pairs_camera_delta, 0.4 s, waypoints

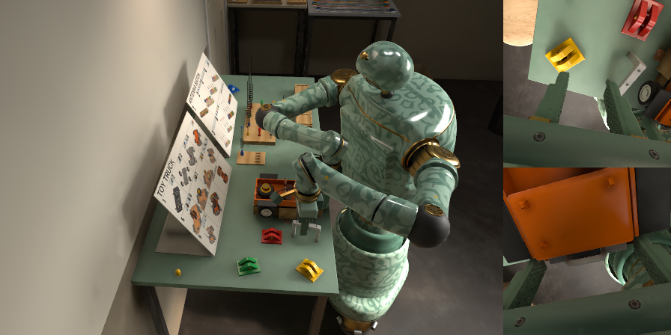R 245 88 1301, -1 75 66, 9 -66 75, 99. L 145 162 1090, 1 74 67, -3 -67 74, 41. Base. Camera 1017, 0 -75 -66

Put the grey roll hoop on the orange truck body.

R: position x=-12 y=-59 z=-52 rotation rx=-0.1 ry=+0.2 rz=-0.2 | L: position x=+0 y=+0 z=+0 rotation rx=-0.3 ry=+0.4 rz=+0.5 grip=-7 | base forward=+0 left=+0 turn_left=+0.0
